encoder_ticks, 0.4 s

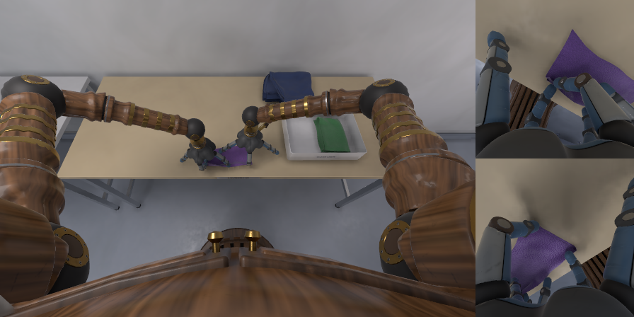R joints 29 74 -120 95 72 -63 -102, 591 -74 823, -4 0 -100, -100 6 4, 81, tips 0 -54 179, 146 0 158, 0 46 179, -146 0 157. L joints 36 81 -130 108 66 -56 -106, 541 147 832, 0 0 -100, 99 -15 0, 0, tips 0 10 175, 123 0 175, 0 -8 173, -115 0 177. Torso joints 477. Base. Camera 103 -1 1702, 46 -2 -89, -3 -100 0
2374,2892,679,3126,2865,1331,887,81,0,-54,179,146,0,158,0,46,179,-146,0,157,2460,2973,572,3276,2796,1410,842,0,0,10,175,123,0,175,0,-8,173,-115,0,177,477,0,0,2048

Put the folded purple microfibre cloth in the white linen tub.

2379,2902,683,3146,2860,1324,901,50,0,-42,176,142,0,161,0,35,175,-142,0,161,2460,2973,572,3276,2795,1410,842,0,0,5,171,129,0,170,0,1,168,-116,0,177,477,0,0,2048
